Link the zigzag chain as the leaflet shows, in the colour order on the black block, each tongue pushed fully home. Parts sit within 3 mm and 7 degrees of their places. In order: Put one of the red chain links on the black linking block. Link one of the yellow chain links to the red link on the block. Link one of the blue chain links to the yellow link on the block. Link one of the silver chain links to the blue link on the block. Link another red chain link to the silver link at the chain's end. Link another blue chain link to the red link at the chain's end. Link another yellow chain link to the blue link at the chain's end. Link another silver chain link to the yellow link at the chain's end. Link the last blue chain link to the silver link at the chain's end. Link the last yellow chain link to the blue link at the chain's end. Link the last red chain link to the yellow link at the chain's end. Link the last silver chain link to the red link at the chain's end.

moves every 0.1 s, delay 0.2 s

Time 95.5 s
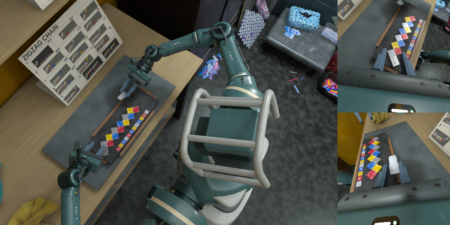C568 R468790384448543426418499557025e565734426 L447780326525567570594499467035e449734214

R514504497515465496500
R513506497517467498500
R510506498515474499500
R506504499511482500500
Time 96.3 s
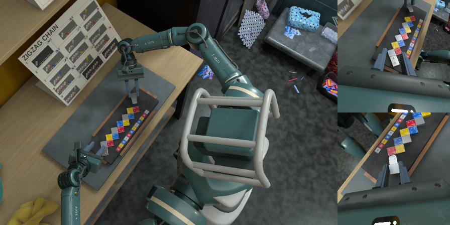C568 R478793384514571431402501481025e541727418 L447780325525567570594499467035e449734214

R499506499500499500500
R499511498500498499500
R500511497
R500507498
R500504499
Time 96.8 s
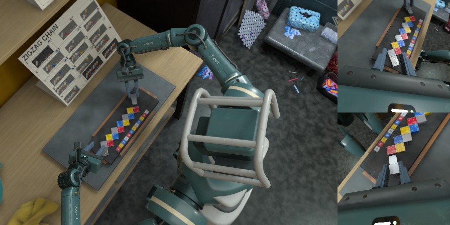C568 R478796384515571431402501479025e539728417 L447780326525567570594499467035e449734214

hold
R500501500
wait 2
R501501497
R502500494
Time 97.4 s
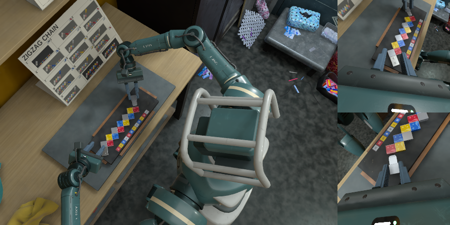C568 R478797383516571431402501479025e539729417 L447780325525567570594499467035e449734214

R502500491
R502500489500501500500
R502500488
R502500488
